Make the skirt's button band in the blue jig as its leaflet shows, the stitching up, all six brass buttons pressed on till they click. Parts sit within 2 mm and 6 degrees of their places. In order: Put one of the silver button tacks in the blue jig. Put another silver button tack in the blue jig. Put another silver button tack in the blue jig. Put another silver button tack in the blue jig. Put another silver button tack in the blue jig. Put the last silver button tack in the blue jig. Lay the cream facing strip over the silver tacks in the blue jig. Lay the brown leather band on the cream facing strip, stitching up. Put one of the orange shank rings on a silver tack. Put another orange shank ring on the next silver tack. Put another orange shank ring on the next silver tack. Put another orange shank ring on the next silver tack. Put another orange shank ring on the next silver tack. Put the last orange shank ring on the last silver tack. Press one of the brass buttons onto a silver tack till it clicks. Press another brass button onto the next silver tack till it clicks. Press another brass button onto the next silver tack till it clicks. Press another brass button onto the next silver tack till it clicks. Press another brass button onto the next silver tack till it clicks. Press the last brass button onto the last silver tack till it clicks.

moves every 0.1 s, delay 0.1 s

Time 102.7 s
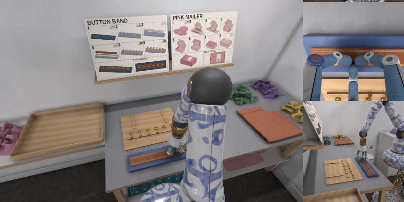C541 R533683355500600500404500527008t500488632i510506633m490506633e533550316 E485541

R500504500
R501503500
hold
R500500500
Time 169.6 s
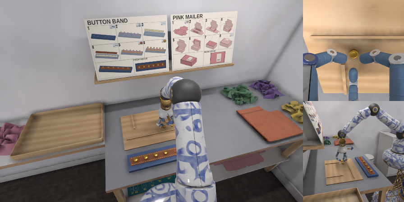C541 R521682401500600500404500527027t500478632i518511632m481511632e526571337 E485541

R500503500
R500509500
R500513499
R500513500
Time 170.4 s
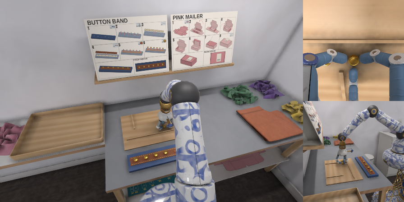C541 R521688401500600500404500527027t500478632i518511632m481511632e526574339 E485541

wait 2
Rt500505500i496498500m504498500
hold
Rt500505500i496498500m504498500
Rt500504500i496497500m504498500
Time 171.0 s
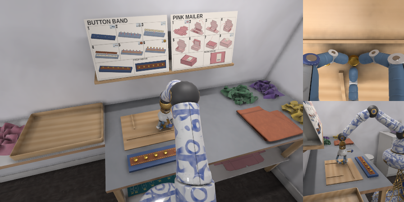C541 R521688401500600500404500527022t500482632i516509632m483509632e526574339 E485541

Rt500503500i496497500m504498500
Rt500503500i496497500m504498500
Rt500499500i500500499m504498500
Rt500501499i497498498m502499499
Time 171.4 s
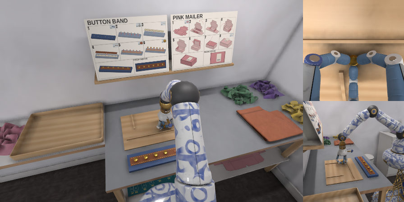C541 R521688402500600500404500527015t500485633i513508633m486508633e526574339 E485541

Rt500503497i494497496m505497496
R500501499t500503498i495498497m503498497
R500498499
R500494500
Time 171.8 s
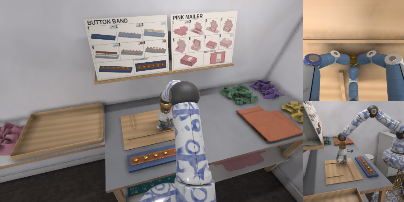C541 R521688402500600500404500527015t500484633i514508633m487507633e526574339 E485541

R501485495
R503475486
R507474472
R511484457i496497497
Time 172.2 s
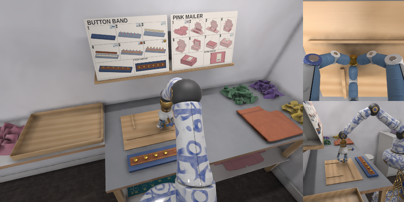C541 R522683399500600500404500527015t500484633i513508633m487507633e527569335 E485541

R514494447i495497497m505498497
R514498444
R514499444
R514499447
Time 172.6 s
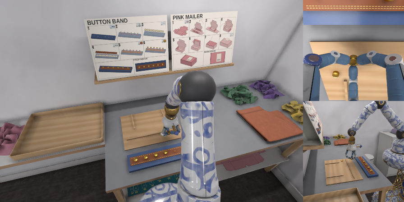C541 R527679378500600501404500527015t500484633i513508633m487507633e529555324 E485541

R512500453
R509500464
R505500479
R502500491
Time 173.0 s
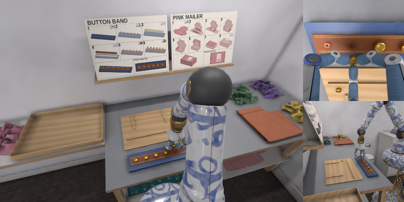C541 R532678359500600501404500527015t500484633i513508633m487507632e532548314 E485541

Ri496497498m504498498
Ri497497498m503499498
hold
R501501499
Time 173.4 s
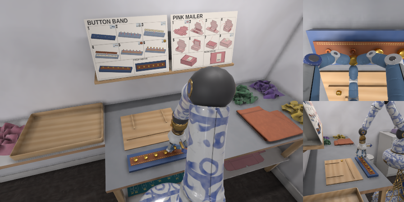C541 R532679357500600500404500527015t500484633i513508633m487507633e532547313 E485541

R502504496
R502506495
R501506497
R500505500m502498498
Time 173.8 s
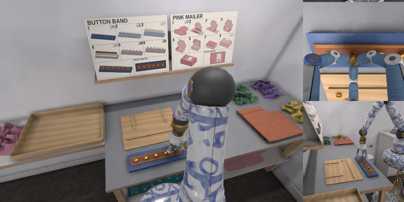C541 R533680356500600500404500527015t500484633i514508633m487508632e532548314 E485541

R500504501i496497497
R500505500
R500506500m503498498
R500507500
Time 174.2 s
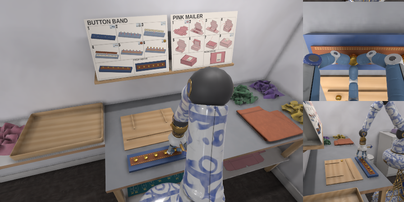C541 R533682356500600500404500527015t500484633i513508633m487507632e533549315 E485541

R500506500
R500508500m503497498
R500510500
R500510500i495497498m504498498
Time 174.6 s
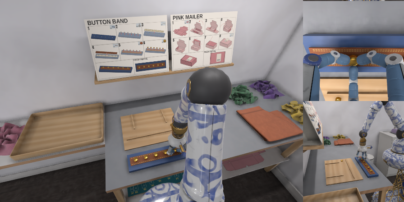C541 R533684356500600500404500527015t500484632i514508632m487507632e533550317 E485541

hold
R500507500
R500502500
R500500500
